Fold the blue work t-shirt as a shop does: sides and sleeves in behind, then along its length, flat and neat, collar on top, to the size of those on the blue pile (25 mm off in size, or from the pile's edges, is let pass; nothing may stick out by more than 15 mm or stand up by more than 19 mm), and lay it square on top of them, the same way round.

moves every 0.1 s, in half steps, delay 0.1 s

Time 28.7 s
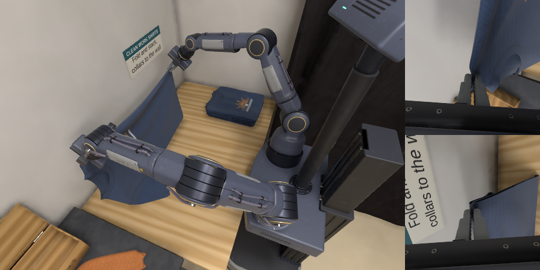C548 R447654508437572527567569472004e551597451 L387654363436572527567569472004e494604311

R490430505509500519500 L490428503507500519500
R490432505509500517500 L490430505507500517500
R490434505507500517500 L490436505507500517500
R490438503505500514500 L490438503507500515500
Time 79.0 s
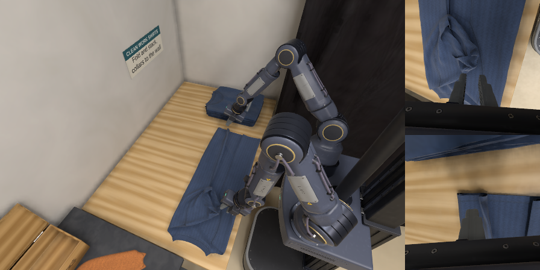C548 R525729476467593514586536464000e579607448 L512725347459590517583544465020e541594330

R480532504493500485500
R486534505
R492536505498500496500
R494534504
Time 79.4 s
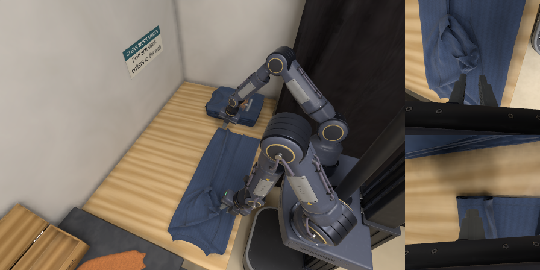C548 R520737478476597510589526462000e571614448 L512725347459590517583544465020e541594330

R494532500
R498528500
R500522498
R502512500
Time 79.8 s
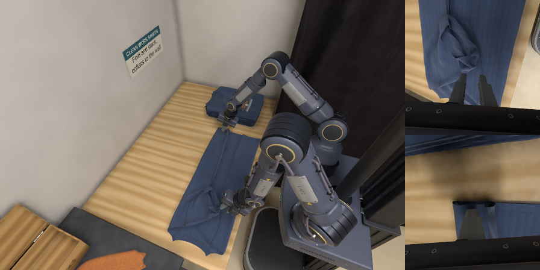C548 R519743478477597510589525462000e567620449 L512725347459590517583544465020e541594330

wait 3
R500498498
hold
R498498498
hold
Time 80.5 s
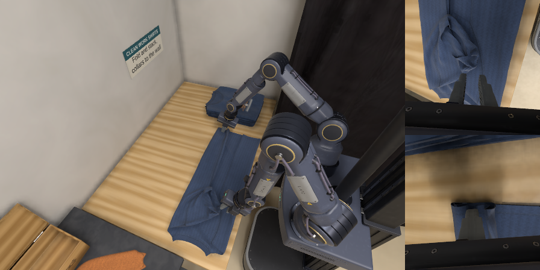C548 R518745478477597510589525463000e567621450 L512725347459590517583544465020e541594330

hold
hold
R508498497
R514498495
R519498491
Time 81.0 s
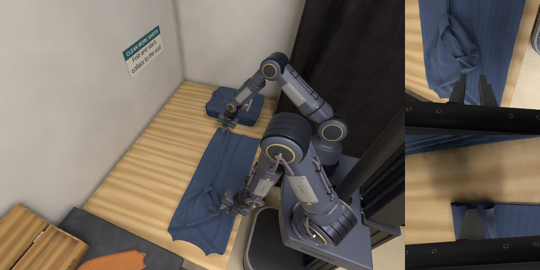C548 R519744478477597510589525462000e567621450 L512725347459590517583544465020e541594330

R521498490
R523498488
R525498488
R529498488
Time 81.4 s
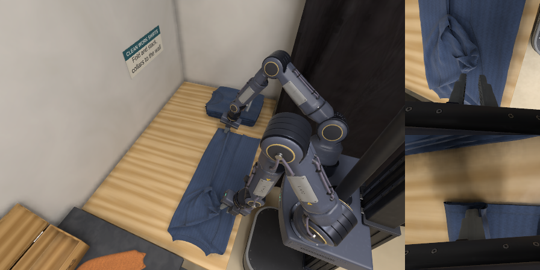C548 R522744477476597510589526463000e568619450 L512725347459590517583544465020e541594330

R529498488
R529500488
R529500486
R529500486
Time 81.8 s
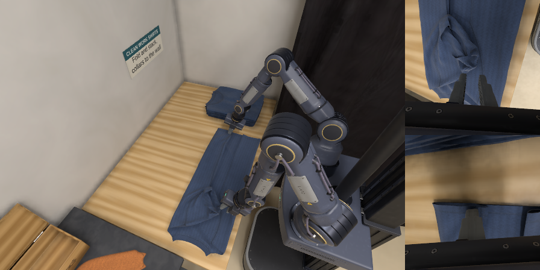C548 R529745474476597510589526463000e571617451 L512725347459590517583544465020e541594330

R527498488
R523498490
R523498490
R519500491
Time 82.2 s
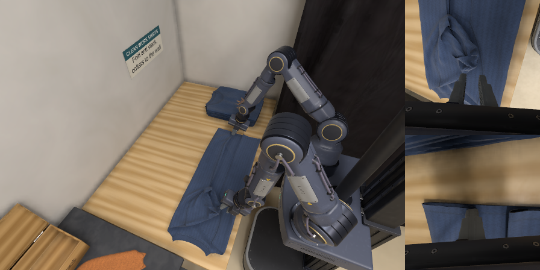C548 R534744472476597510589526463000e573615451 L512725347459590517583544465020e541594330

R517498491
R517490489
R519478485
R517460483
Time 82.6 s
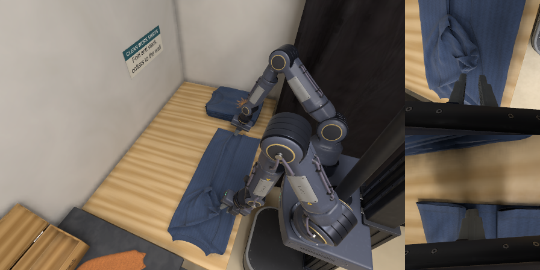C548 R538743470476597510589526463000e575614452 L512725347459590517583544465020e541594330

R514446479
R508440477 L502498498
R504444476
R501464482
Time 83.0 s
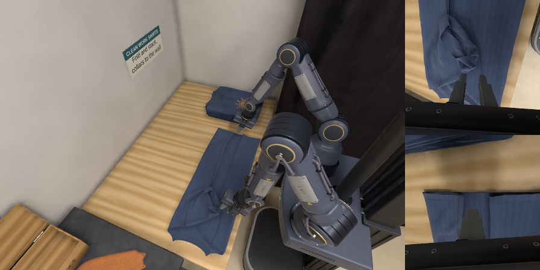C548 R540733466476597510589526463000e580605446 L512724347459590517583544465020e541594330

R503484492
R502498498
hold
hold
hold
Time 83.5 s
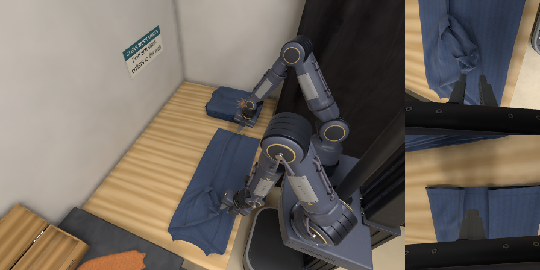C548 R540730464476597510589525463000e581601442 L512724347459590517583544465020e541594330

L496500502502496498480
L490500503502492494500
L484500505501486492500
L479500506501484490500
L473502510501480488500
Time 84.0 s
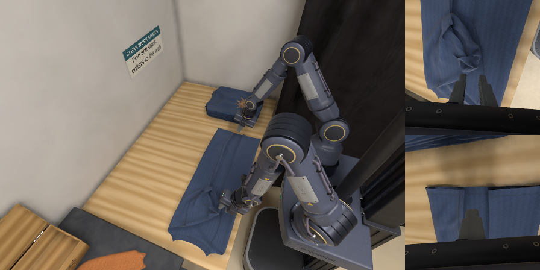C548 R540730464477597510589525463000e581601442 L510725347461591516585542469020e542594330

L469504512501476486500
L465504517501474484500
L460506519503474482500
L458508521503472482500
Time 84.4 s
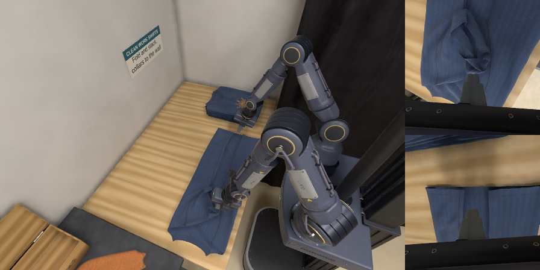C548 R540730464476597510589525463000e581601442 L503726350469594510593532485000e543595336

L454510520503470482500
L456510525501472484500e492532554
L454514524501474484500e486538553
L454528526503484490500e470548544
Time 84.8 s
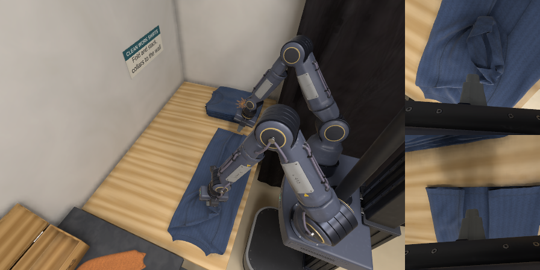C548 R540730464476597510589525463000e581601442 L494728355479598507598520505000e541600345

L452544524502492496500e457554531
L467552517
L483552509500500500500
L496546504
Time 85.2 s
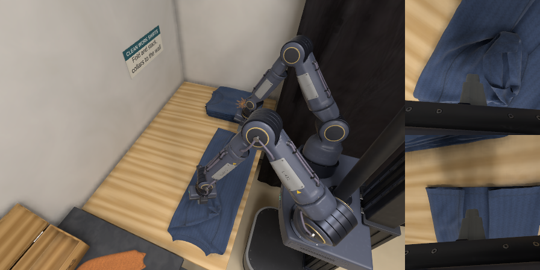C548 R540730464476597510589525463000e581601442 L484736360484599506598515514000e534610352

L500538502
L502520500
L502506498
hold
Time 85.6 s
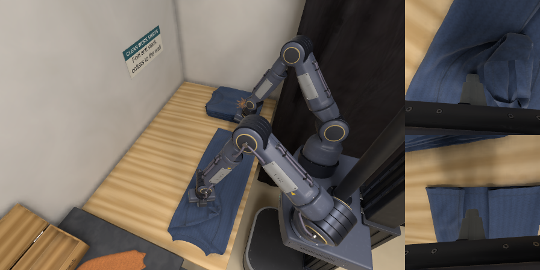C548 R540730464476597510589525463000e581601442 L484744361484599506598515513000e529616353

hold
L508500499
L516500501
L522498504
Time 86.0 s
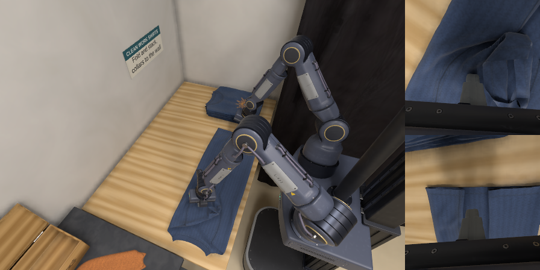C548 R540730464477597510589525463000e581601442 L485744361484598506598515513000e529616353

L526498504
L530498504
L532498505
L534498505
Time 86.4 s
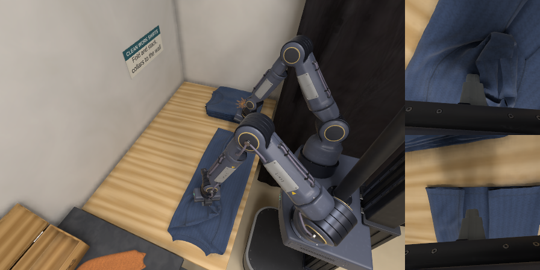C548 R540730464477597510589525463000e581601442 L490744362484598506598515513000e531614353

L534498507
L534500507
L532500505
L530500504
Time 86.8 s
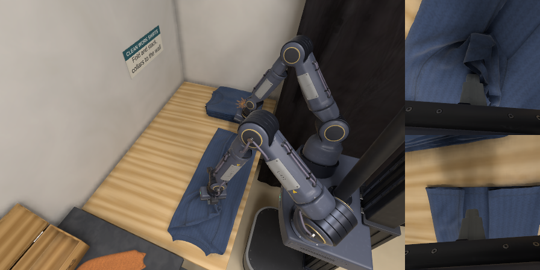C548 R540730464476597510589525463000e581601442 L496744363484598506598515513000e533613354

L528498504
L524498504
L520498502
L512500501
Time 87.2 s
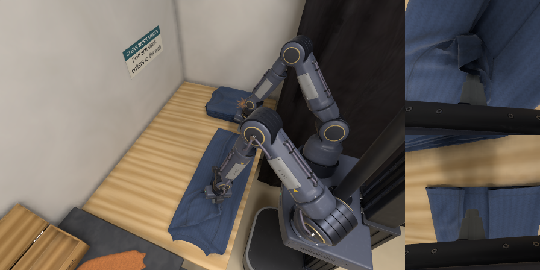C548 R540730464476597510589525463000e581601442 L501744364484598506598515513000e535612355

hold
hold
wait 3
L508498499
L514498501
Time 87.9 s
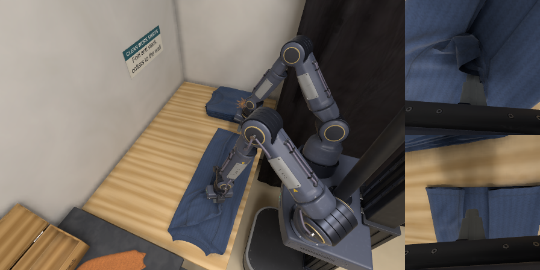C548 R540730464476597510589525463000e581601442 L502744365484598506598515513000e535611356

L520498504
L522500502
L524500502
L526498504
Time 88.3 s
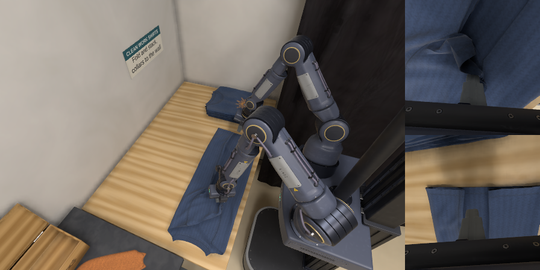C548 R540730464476597510589525463000e581601442 L505744365484598506598515513000e537611356

L528498504
L526498504
L520500504
L516500503
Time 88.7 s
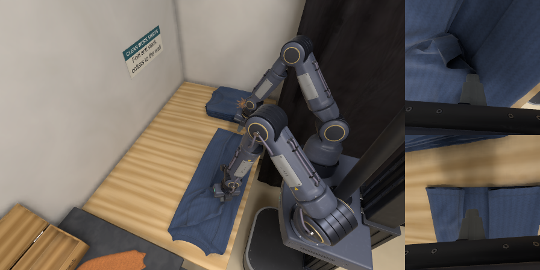C548 R540730464476597510589525463000e581601442 L511744367484598506598515513000e539610357

L510500501
hold
hold
L510498499
